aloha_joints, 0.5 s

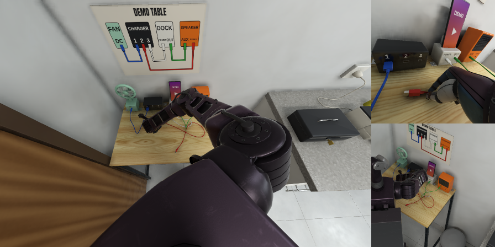R joints 56 24 -107 68 -152 75 -10, 528 -201 863, 41 6 -91, 8 -100 -3, 0, tips 13 35 105, 14 47 106, 5 37 56, -8 35 50, -18 34 44. Torso joints 856. Base. Head -42 60. Camera 100 -47 1560, 37 -33 -87, -67 -74 0
[0.972, 0.427, -1.871, 1.189, -2.657, 1.304, -0.179, 0.00, 0.013, 0.035, 0.105, 0.014, 0.047, 0.106, 0.005, 0.037, 0.056, -0.008, 0.035, 0.050, -0.018, 0.034, 0.044, 0.856, 0.000, 0.000, 0.000, -0.741, 1.052]

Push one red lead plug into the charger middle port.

[0.972, 0.427, -1.871, 1.188, -2.657, 1.303, -0.179, 0.19, 0.012, 0.021, 0.104, 0.012, 0.060, 0.105, 0.005, 0.037, 0.062, -0.008, 0.034, 0.054, -0.017, 0.033, 0.049, 0.856, 0.000, 0.000, 0.000, -0.739, 1.051]
